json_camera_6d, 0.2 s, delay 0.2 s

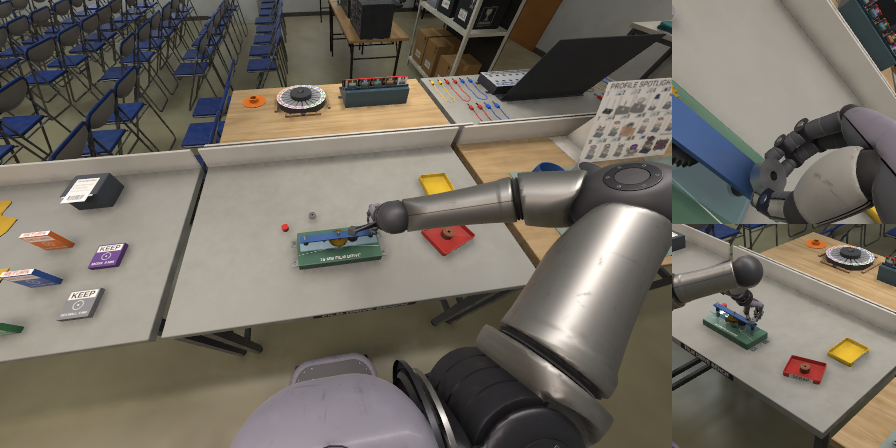R 107 9 660, 0 58 81, -1 -81 58, 18, tips 11 24 104, 20 55 105, 5 54 105, -8 34 51. Base. Head -8 55. Camera 1451, 0 -57 -82
{"arm": {"position": [0.107, 0.009, 0.660], "rotation": [-1.000, 0.008, -0.005, -0.009, -0.813, 0.582], "gripper": 0.018, "thumb": [0.011, 0.024, 0.104], "index": [0.020, 0.055, 0.105], "middle": [0.005, 0.054, 0.105], "ring": [-0.008, 0.034, 0.051]}, "base": [0.000, 0.000, 0.000], "head": [-0.138, 0.960]}

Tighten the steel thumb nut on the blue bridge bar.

{"arm": {"position": [0.107, 0.009, 0.660], "rotation": [-0.513, -0.703, 0.493, 0.858, -0.421, 0.292], "gripper": 0.003, "thumb": [0.014, 0.040, 0.100], "index": [0.019, 0.048, 0.103], "middle": [0.005, 0.045, 0.102], "ring": [-0.008, 0.034, 0.049]}, "base": [0.000, 0.000, 0.000], "head": [-0.137, 0.958]}
